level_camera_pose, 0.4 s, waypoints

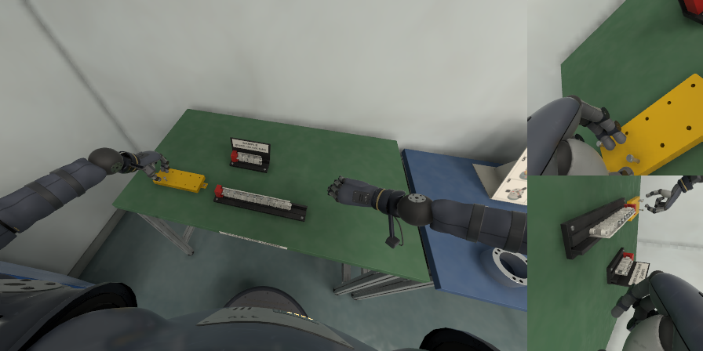R 251 540 344, 3 64 77, -100 0 4, 25, tips 15 19 124, 15 74 125, 7 44 74, -10 40 66, -22 39 59. L -385 584 438, -4 100 3, -23 2 -97, 26, tips 15 -27 124, 24 -67 125, 6 -68 125, -10 -40 66, -21 -39 59. Base. Head 7 54. Camera 651, 0 81 59, 100 0 0
R563635336503564577400500504025t500500500i500500500m500500500r500500500l500500500 L404646359496600503477502403026t500500500i500500500m500500500r500500500l500500500 B500500500 E500500

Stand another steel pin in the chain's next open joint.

Ri500501500m500500499r500500499 L404648359496600503477502403017t500496500i500504500m500504500
